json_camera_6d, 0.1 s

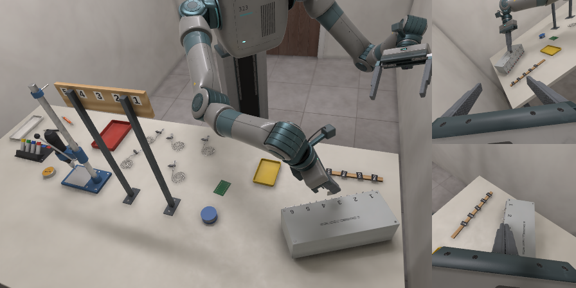R 322 119 810, 65 49 58, 13 68 -72, 0. L 566 -158 931, -35 90 -25, -67 -5 74, 128. Camera 834, -15 -70 -70
{"right": {"position": [0.322, 0.119, 0.810], "rotation": [0.748, -0.542, -0.384, 0.126, 0.683, -0.719], "gripper": 0.000}, "left": {"position": [0.566, -0.158, 0.931], "rotation": [-0.653, -0.430, -0.623, -0.670, -0.055, 0.741], "gripper": 0.128}}

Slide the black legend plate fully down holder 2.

{"right": {"position": [0.365, 0.112, 0.811], "rotation": [0.700, -0.576, -0.423, 0.125, 0.682, -0.721], "gripper": 0.000}, "left": {"position": [0.566, -0.157, 0.931], "rotation": [-0.654, -0.431, -0.622, -0.669, -0.054, 0.741], "gripper": 0.128}}
